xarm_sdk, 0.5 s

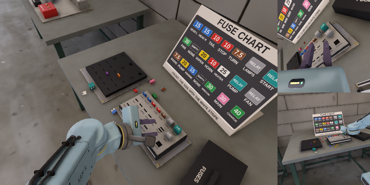R 430 238 101, 87 -18 -46, -39 -82 -41, 26. Base. Camera 253 67 585, 37 51 -78, 82 -57 2
arm.set_servo_cartesian([430.1, 238.0, 101.2, -137.8, -52.1, -60.9])
arm.set_gripper_position(305)
base.move(0.0, 0.0, 0.0)

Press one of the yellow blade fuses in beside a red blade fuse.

arm.set_servo_cartesian([402.9, 289.6, 99.1, -137.7, -20.0, -90.6])
base.move(0.0, 0.1, 0.0)
